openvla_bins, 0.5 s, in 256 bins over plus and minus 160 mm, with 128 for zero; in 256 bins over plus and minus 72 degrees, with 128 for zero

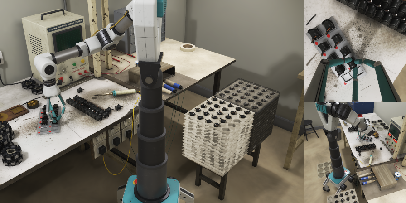R -487 88 1804, 3 85 52, 66 38 -65, 14, tips 0 -19 199, 2 1 198, -16 9 199. Base. Camera 1785, 0 -86 -51

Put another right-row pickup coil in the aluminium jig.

129 130 129 125 127 129 0 128 124 129 132 130 130 122 132 131 128 128 128
